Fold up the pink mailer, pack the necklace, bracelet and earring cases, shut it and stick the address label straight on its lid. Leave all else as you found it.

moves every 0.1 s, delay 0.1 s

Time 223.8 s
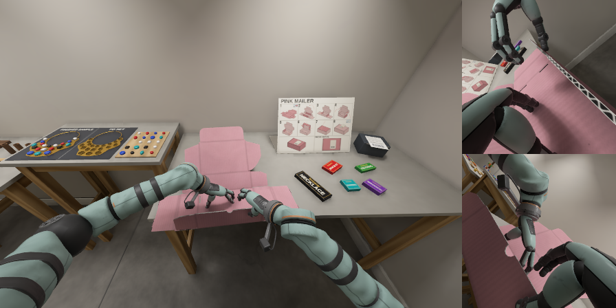C539 R513619328474590536447456572045t513509605i517566605m503566605e590620255 L490634338503600501403503475081t511511603i518411604m502409605e411588287

R500499503t498511499 Lt503497501
R502494485499501501500t498509499 Lt503497501
R505490472497502503500 Lt503496501m502503501
R509489472494503506500 Lt503495501m502504501
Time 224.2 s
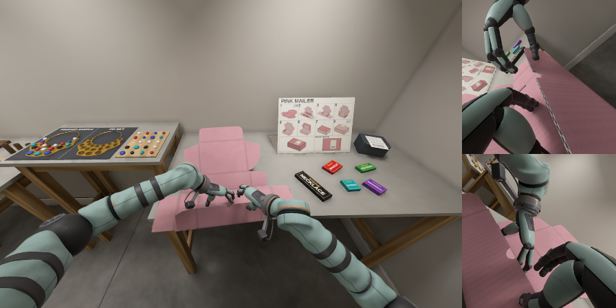C539 R513619329475591534447458574036t512517604i517566605m503566605e590619257 L490634338503600501403503475081t512511602i518411604m503408605e411588287

R512490478489505509500t500502499
R513493483487506510500t500500499 Lt504494501
R513495487486507510500t500498500 Lm502505501
R513495489486507510500t500496500 Lt504493502m501506502
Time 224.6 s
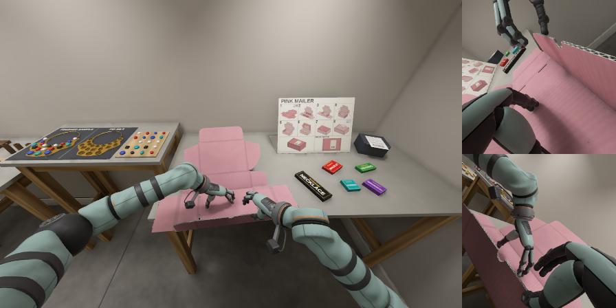C539 R518615318465591521458465584034t512520604i517566605m503566605e593620250 L490634338503600501403503476081t513510603i518411604m504408605e411587287

R513495490488506510500t500495501 Lt503494501
R508496494493504506500t501495501 Lm501507502
Lt503495501
R500499499499500500500 Lm500507501
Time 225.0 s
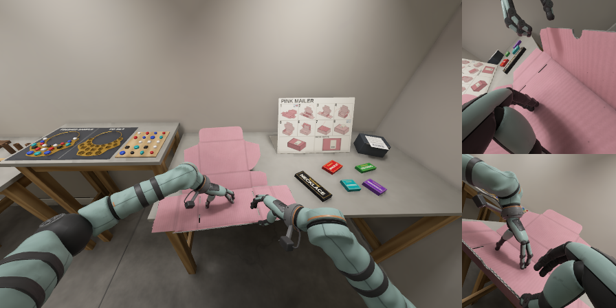C539 R522614315456589511468473591038t512515604i517566605m503566605e595620247 L490634338503600501403503476081t513510603i518411604m504408605e411588287

Lt503496500m500508501
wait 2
Lt502496501m500508502
hold
Lm500509502
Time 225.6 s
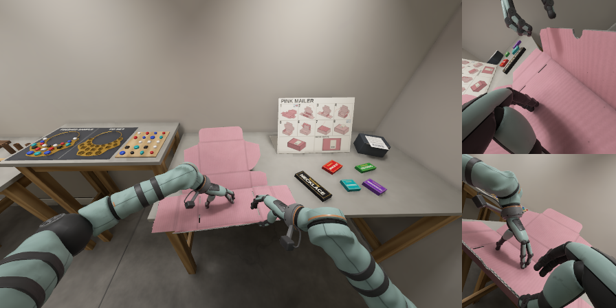C539 R522614315456589510468474591040t513514605i517566605m503566605e595620248 L490634338503600501403503476081t514510602i518411604m504410605e411588287

hold
hold
hold
hold
Lt501496501m499509501
hold
hold
hold
hold
hold
Lt500496501m500508502
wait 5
Lm500507501
hold
hold
Lt499496500
hold
Lm500506502
R508500502497502503500t500494500i500505501m500505500
